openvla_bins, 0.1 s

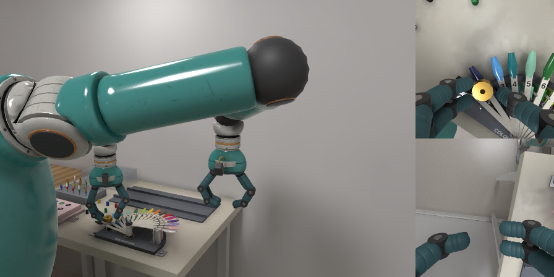R 45 165 801, -1 98 21, -97 -6 25, 30, tips 0 -24 130, 12 23 131, -12 23 130. L -281 214 934, -2 97 24, 98 -3 21, 27, tips 0 23 146, 12 -21 147, -12 -21 146. Base. Camera 474, 1 -97 -23

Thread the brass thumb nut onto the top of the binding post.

128 128 128 128 128 128 61 128 128 128 128 128 128 128 128 128 128 129 128 128 128 128 55 128 128 128 128 128 128 128 128 128 128 128 128
